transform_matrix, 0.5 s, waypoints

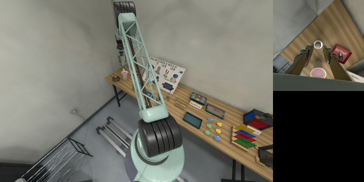R 816 -590 889, 0 0 -100, -75 -66 0, 46. Camera 28 148 1586, 40 -52 -75, -79 -61 0
matrix: 0.658 -0.753 -0.002 0.816 -0.753 -0.658 -0.003 -0.590 0.001 0.003 -1.000 0.889; gripper: 0.046

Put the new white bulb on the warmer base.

matrix: 0.658 -0.753 0.001 0.817 -0.753 -0.658 -0.003 -0.588 0.003 0.001 -1.000 0.835; gripper: 0.040
